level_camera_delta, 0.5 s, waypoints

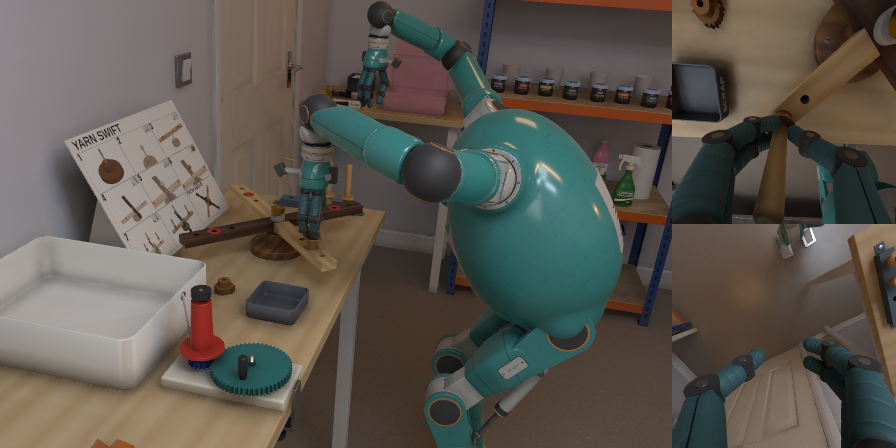R 127 380 1877, -1 100 0, -63 -1 -78, 42, tips 0 -30 145, 12 29 147, -12 29 147. L -17 510 1214, 0 100 -1, 25 1 97, 8, tips 0 11 142, 12 -12 144, -12 -15 144. Base. Camera 617, 2 38 93, 100 -6 0

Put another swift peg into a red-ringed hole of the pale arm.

R500500500500500500501t500500500i500500500m500500500 L503485502500500500499t500500502i500499502m500501500
